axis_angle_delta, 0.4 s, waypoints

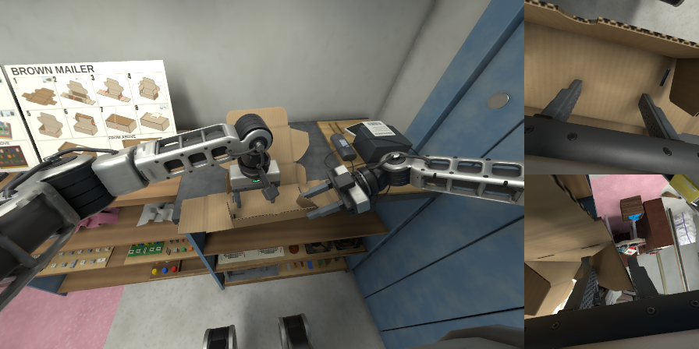R 361 -157 859, -4 89 -46, -100 -4 0, 45. L 410 -30 835, 1 0 -100, -4 100 0, 80. Base. Camera 118 -10 1236, 69 -9 -72, -13 -99 0

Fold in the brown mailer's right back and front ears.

right position: 1.2 -1.1 0.5; rotation: -1.00 -0.01 0.01 5.4; gripper: 4.4
left position: -0.1 0.1 -1.0; rotation: 0.12 0.99 0.06 0.4; gripper: 8.0
base: 0.0 0.0 0.0
